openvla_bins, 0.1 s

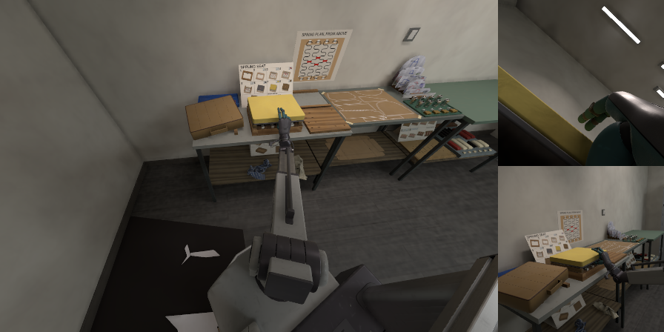R 188 -319 1045, -12 -81 57, 1 -58 -82, 77, tips 15 -1 121, 23 92 122, 6 90 123, -9 30 75, -18 31 66. Base. Camera 1514, 0 -65 -76

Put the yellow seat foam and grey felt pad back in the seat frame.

128 129 129 128 128 128 252 128 127 128 128 128 128 128 129 128 128 128 128 128 129 129 128 128 128
